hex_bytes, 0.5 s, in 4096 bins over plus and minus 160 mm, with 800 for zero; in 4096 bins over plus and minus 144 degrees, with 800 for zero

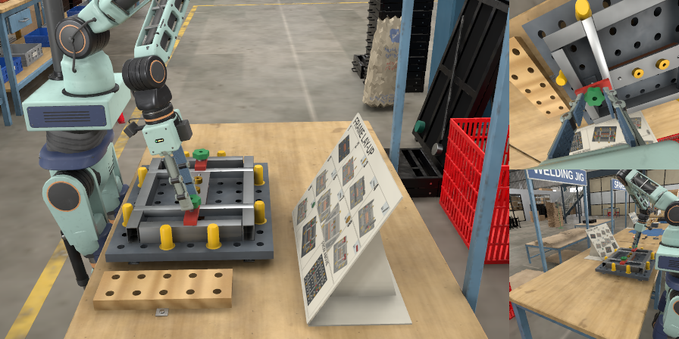R -157 571 1108, 24 97 -1, 10 -1 99, 42. Base. Camera 1523, -1 42 91, 100 2 0

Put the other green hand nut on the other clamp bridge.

82C8107D982C76A85F95B800800800
